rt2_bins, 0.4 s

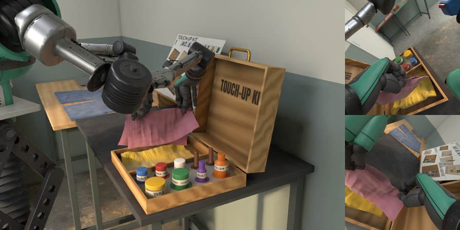R 472 -314 170, 0 -1 -100, 43 90 -1, 0, tips 16 44 123, 22 55 127, 5 53 126, -13 47 122, -28 49 109. L 314 -244 179, -1 -2 -100, 39 92 -2, 0, tips 13 -42 123, 23 -52 125, 2 -53 125, -13 -48 122, -27 -49 109. Base. Camera -354 -1016 509, 70 64 -31, 67 -75 -3

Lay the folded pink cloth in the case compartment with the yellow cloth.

0 121 105 118 126 129 128 255 128 128 128 128 128 128 128 128 128 128 128 128 128 128 128 120 105 119 126 128 128 254 128 128 128 128 128 128 128 128 128 128 128 128 128 128 128 128 128 128
